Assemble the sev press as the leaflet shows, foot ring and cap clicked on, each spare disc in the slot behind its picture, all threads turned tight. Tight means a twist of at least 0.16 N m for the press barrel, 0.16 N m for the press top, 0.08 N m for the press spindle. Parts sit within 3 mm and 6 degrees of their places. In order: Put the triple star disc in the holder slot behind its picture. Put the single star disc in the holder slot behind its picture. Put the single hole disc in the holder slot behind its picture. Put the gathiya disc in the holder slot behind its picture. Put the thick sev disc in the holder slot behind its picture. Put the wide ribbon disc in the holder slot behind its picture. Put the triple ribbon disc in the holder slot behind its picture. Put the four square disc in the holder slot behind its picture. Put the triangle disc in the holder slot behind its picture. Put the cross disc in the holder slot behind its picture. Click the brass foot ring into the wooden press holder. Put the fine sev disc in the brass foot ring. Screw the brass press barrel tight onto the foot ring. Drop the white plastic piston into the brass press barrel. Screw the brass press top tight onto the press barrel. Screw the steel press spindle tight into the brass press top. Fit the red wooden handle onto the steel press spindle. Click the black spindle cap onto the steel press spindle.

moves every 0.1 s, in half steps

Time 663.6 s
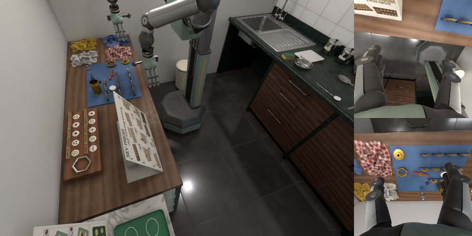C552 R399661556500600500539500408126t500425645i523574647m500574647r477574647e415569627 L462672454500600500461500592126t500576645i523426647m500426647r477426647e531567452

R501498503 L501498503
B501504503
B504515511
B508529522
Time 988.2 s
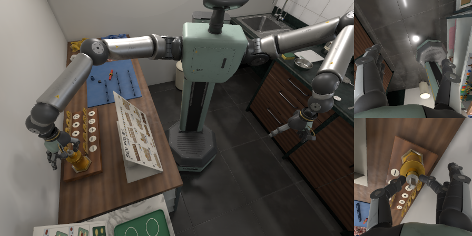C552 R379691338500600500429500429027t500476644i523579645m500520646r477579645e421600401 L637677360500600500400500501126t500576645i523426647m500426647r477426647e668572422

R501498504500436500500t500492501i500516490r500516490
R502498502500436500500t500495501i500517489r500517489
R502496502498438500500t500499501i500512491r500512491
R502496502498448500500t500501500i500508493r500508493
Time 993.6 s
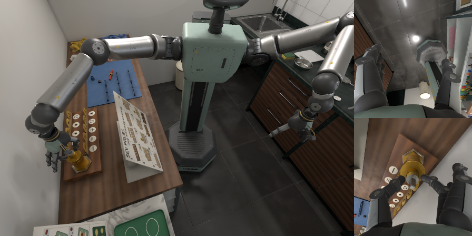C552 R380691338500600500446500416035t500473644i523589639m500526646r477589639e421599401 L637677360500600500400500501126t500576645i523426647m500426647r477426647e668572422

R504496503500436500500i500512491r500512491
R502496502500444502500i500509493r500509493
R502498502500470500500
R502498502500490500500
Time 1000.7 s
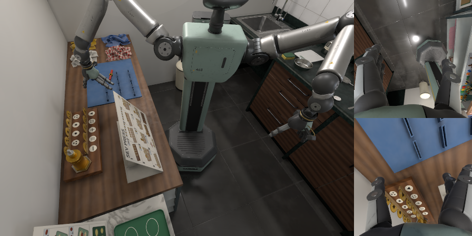C552 R374698461500600500600500505126t500424645i523601631m500574647r477601631e423568477 L637677360500600500400500501126t500576645i523426647m500426647r477426647e668572421

R496526611500420502500
R496526611500418500500
R496528609500418500500
R494528609500418500500
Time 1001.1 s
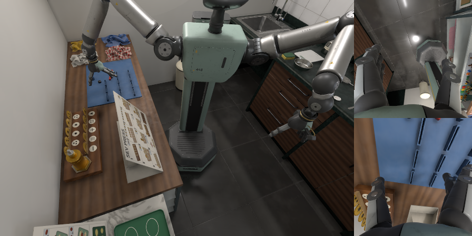C552 R373705485500600500578500563126t500424645i523601631m500574647r477601631e422570477 L637677360500600500400500501126t500576645i523426647m500426647r477426647e668572421

R496528611500418502500
R496526609498420502500
R496526609500420500500e478542523
R496528609500422500500e481548529
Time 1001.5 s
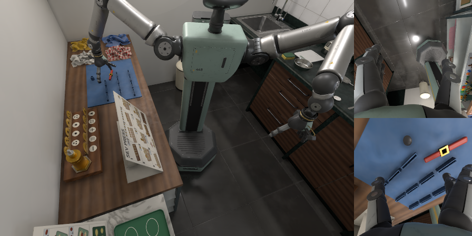C552 R372711509500600500528500596126t500424645i523601631m500574647r477601631e417578480 L637677360500600500400500501126t500576645i523426647m500426647r477426647e668572421

R497528603500430502500e483552532
R497526593500448502500e487550532
R496522576500468502500e505538556
R498526561502484500500e524530577
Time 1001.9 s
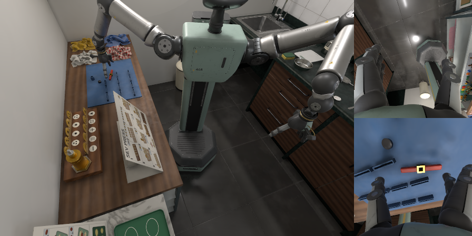C552 R371717527500600499492501600126t500424645i523601631m500574647r477601631e415589489 L637677360500600500400500501126t500576645i523426647m500426647r477426647e668572421

R501532545502494500500e528532576
R502526525e519526548
hold
hold
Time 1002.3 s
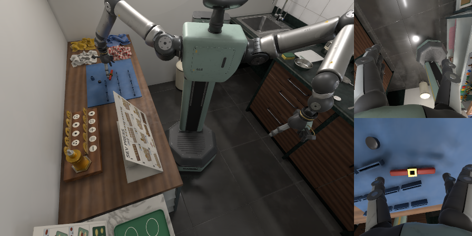C552 R371721532500600500491500600126t500424645i523601631m500574647r477601630e419594500 L637677361500600500400500501126t500576645i523426647m500426647r477426647e668572421

hold
hold
hold
hold
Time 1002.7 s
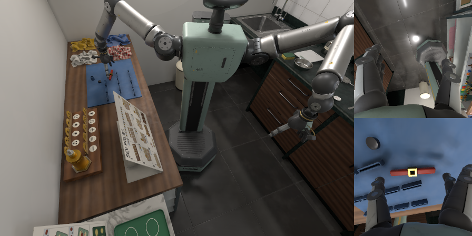C552 R371721532500600500491500600126t500424645i523601631m500574647r477601630e419593500 L637677360500600500400500501126t500576645i523426647m500426647r477426647e668572421

hold
hold
R500500498
hold
hold
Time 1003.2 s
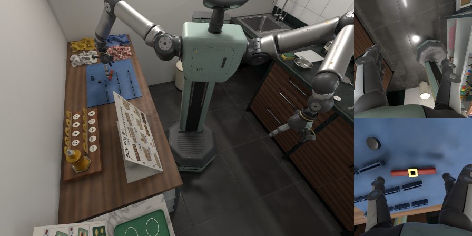C552 R371722531500600500491500600126t500424645i523601631m500574647r477601630e419594500 L637677360500600500400500501126t500576645i523426647m500426647r477426647e668572421

R500514500
R498528498e501526518
R498530498e506528525
R500524500500498500500e507522519
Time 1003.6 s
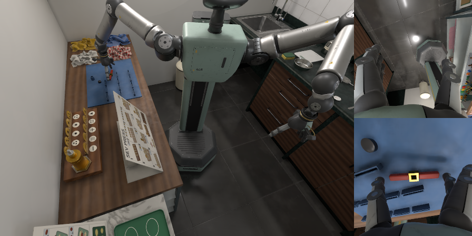C552 R370727531500600500491500600126t500424645i523601630m500574647r477601630e419598503 L637677360500600500400500501126t500576645i523426647m500426647r477426647e668572421

R502518500e502518512
R502510500
R502504502
hold
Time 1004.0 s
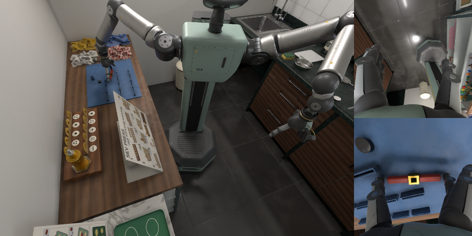C552 R370729531500600500490500600126t500424645i523601630m500574647r477601630e419600505 L637677360500600500400500501126t500576645i523426647m500426647r477426647e668572421

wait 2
Rt500503500i500501499m500497500r500501499
Rt500505500m500495500
Rt500504499
Rt500503499i500502498m500496500
Rm500499500
